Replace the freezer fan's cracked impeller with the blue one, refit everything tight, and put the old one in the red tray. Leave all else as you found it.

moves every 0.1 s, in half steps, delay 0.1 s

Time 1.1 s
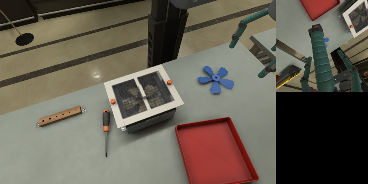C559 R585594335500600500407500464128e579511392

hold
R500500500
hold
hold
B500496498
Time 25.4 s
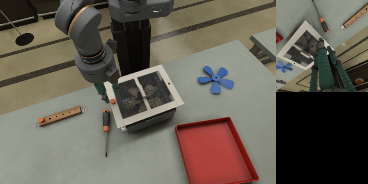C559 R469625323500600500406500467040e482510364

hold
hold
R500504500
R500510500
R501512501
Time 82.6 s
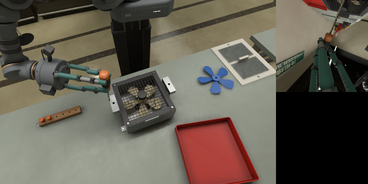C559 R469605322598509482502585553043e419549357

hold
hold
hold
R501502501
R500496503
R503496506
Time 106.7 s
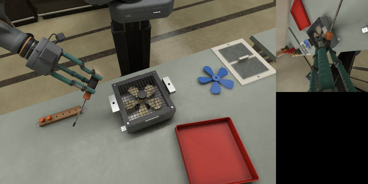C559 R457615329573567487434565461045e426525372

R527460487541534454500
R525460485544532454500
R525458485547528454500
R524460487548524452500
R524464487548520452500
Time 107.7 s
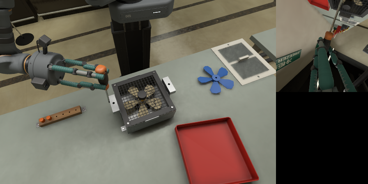C559 R469598322598508482502587549045e418545362

R501498501503500497500
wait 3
R500500500
hold
hold
R500506500
R500514500
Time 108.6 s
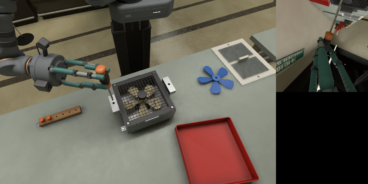C559 R470598322598506482504586551045e418545362

R500520500
R500524500500500503500
R500526500
R500522500
R500514500
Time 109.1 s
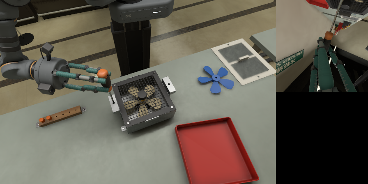C559 R470604322598507482503586551045e417550360

R500508500
hold
hold
hold
hold
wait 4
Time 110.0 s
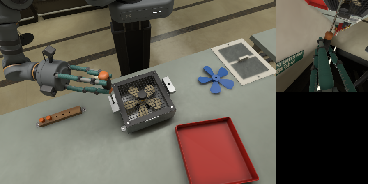C559 R470605322598507482503586551045e417550360

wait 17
R500506500
R500512500
hold
hold
hold
hold
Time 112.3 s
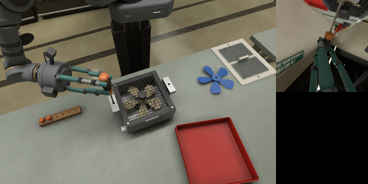C559 R470607321598507482503586551045e416552360

R500502500
R500506500
R500510500
R500512500
R500512500
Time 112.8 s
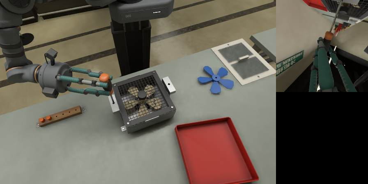C559 R470609321598507482503586551045e416553359

hold
hold
hold
hold
R500510500
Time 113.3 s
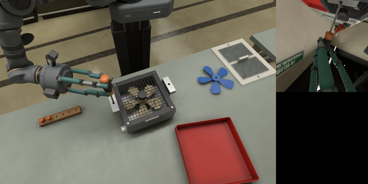C559 R470610321598507482503586551045e416554359

R500520500
R500536500
R500550500
R500560500
R499562499
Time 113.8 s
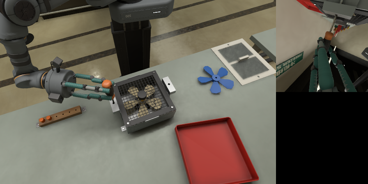C559 R470620322598507482503586551045e415564357

R499552499
R500538500
R500522500
R500510500
R500504500
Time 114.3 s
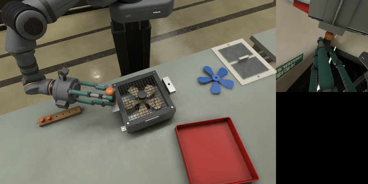C559 R470629321598507482503586551045e415572356

hold
hold
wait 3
R500502500500500500535
hold
hold
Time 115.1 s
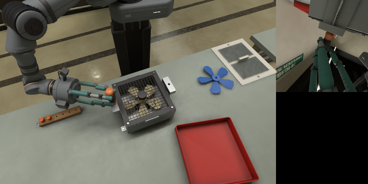C559 R470630321598507482504586551052e414573356

hold
hold
hold
hold
hold
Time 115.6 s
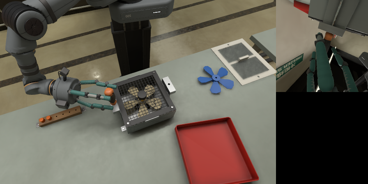C559 R470630321598507482504586551080e414572356

hold
R500500500502500507500
R499502499502500516500
R500502497503498528500
R501502496505498538500
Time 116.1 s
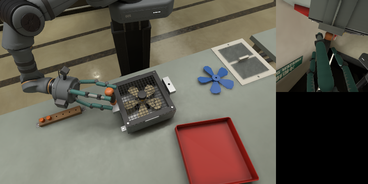C559 R469630321597518482494585553080e415565356

R503502497507500542500
R501502499508500546500
R500502500508500546500
R500502500508498546500
R500502500510498548500
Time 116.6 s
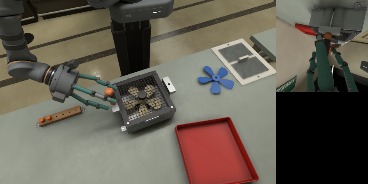C559 R470630321581557485461571558080e427538358

R501502499510498548500e570424517
R501502501510500548500
R499502501508500546500
R499500501508498546500
R500502503510498548500
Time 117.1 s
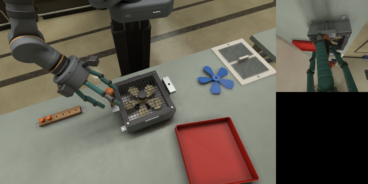C559 R470631321549587491435543563080e447521362

R500500506510500548500
R500500508508500546500
R500500508508500546500
R500500508509500542500
R500498506508498532500
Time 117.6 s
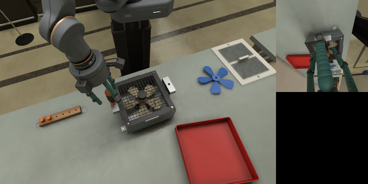C559 R470630323510599498425509565080e468513363

R497500506505498521500
R496500504503500511500
hold
hold
hold
